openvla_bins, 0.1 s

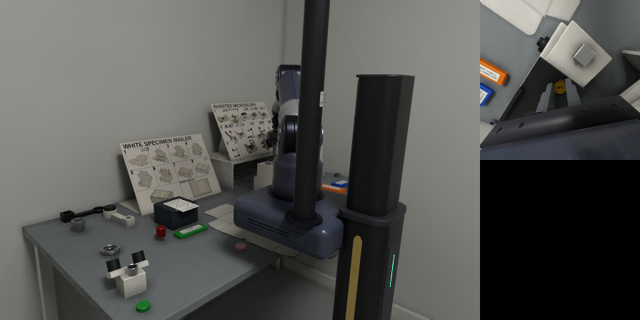R 184 -16 1603, -2 97 22, -98 3 -19, 23. Base. Camera 1265, 2 -97 -22

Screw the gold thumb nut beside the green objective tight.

128 128 127 128 128 128 89 128 128 128
